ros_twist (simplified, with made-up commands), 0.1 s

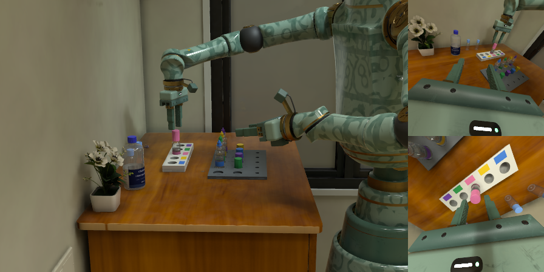R 617 -312 124, 0 0 -100, 53 85 0, 38. L 439 75 192, 70 -69 -20, -70 -71 0, 52. Base. Camera 666 1384 520, -8 -96 -25, -100 9 -2

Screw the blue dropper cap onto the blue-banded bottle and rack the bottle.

right_twist: {linear: {x: -0.017, y: 0.004, z: 0.002}, angular: {x: 0.00, y: -0.01, z: 1.74}}
right_gripper: {position: 0.038}
left_twist: {linear: {x: 0.000, y: 0.000, z: 0.000}, angular: {x: 0.00, y: 0.00, z: 0.00}}
left_gripper: {position: 0.052}
cmd_vel: {linear: {x: 0.000, y: 0.000}, angular: {z: 0.00}}
